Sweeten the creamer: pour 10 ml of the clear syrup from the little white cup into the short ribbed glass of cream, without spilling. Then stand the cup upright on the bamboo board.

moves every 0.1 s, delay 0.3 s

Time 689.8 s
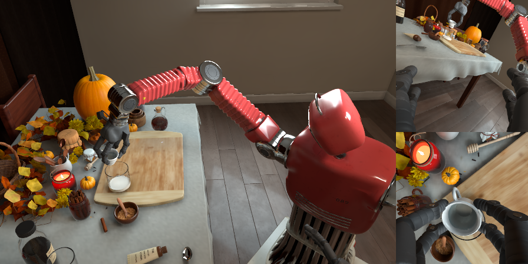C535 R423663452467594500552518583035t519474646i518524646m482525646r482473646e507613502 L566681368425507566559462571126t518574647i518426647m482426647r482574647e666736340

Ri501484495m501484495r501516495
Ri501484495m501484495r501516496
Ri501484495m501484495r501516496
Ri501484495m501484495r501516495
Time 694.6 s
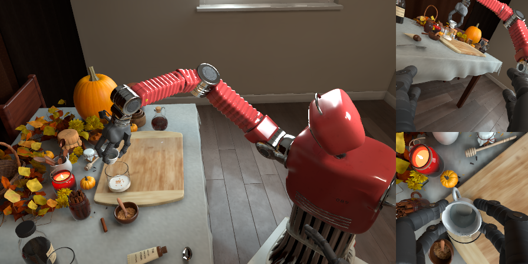C535 R423663454469595499554519582035t519474646i518524646m482525646r482473646e504619508 L566681368425507566559462571126t518574647i518426647m482426647r482574647e666735340

R500505541493500490500i501484495m501484495r501516495
R501515538497500495500i501484495m501484495r501516495
R501522531499500498500i501484495m501484495r501516495
R501528521i501484495m501484495r501516495
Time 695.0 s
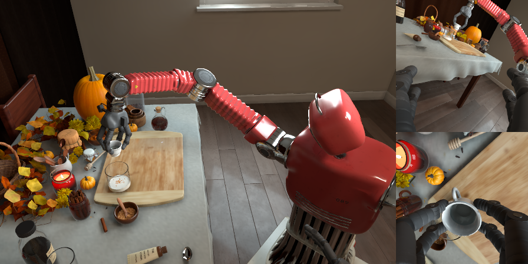C535 R423664469487598485557520580035t519474646i518524646m482525646r482473646e501626514 L566681368426507566559462571126t518574647i518426647m482426647r482574647e666735340

R501528511i501484495m501484495r501516496
R501526505i501484495m501484495r501516496
R501523503i501484495m501484495r501516495
R501520502i501485495m501484495r501516495
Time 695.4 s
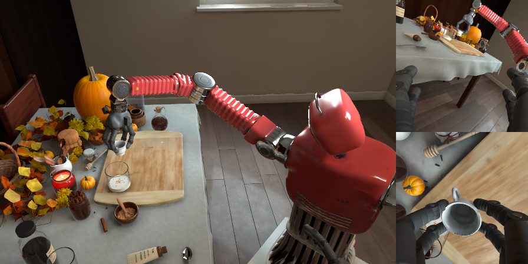C535 R423676478489598483558520579035t519474646i518524646m482525646r482473646e502635523 L566681368426507566559462571126t518574647i518426647m482426647r482574647e666736340

R500515501i501485495m501484495r501516495
R500510500i501484495m501484495r501516495
R501507500i501484495m501484495r501516495
Ri501484495m501484495r501516495
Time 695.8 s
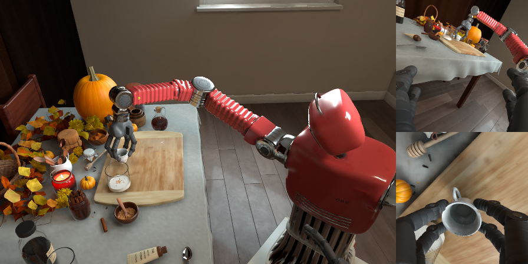C535 R423685479489598484558520579035t519474646i518525646m482525646r482473646e501640526 L566681368426507566559462571126t518574647i518426647m482426647r482574647e666735340

Ri501484495m501484495r501516496
Ri501485495m501484495r501516495
Ri501485495m501484495r501516495
Ri501485495m501484495r501516495
